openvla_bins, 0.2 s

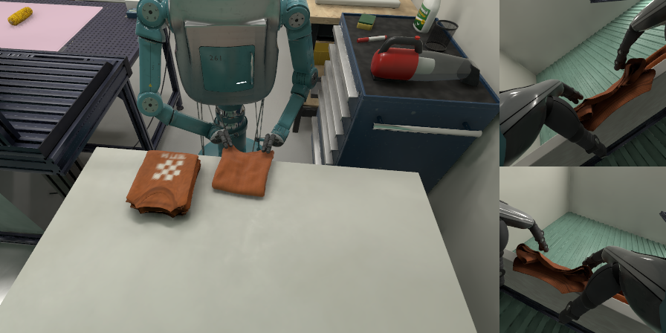R -72 -48 1035, 35 81 -47, -2 -50 -87, 96, tips 15 -10 124, 21 103 125, 4 104 125. L 55 -31 1022, -28 83 -48, 2 50 87, 96, tips 15 10 124, 21 -103 125, 4 -103 125. Base. Camera 751, 1 -64 -77

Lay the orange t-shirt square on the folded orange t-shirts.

128 131 125 128 128 128 255 128 128 128 128 128 128 128 128 128 127 130 125 128 128 128 255 128 128 128 128 128 128 128 128 128 128 128 128
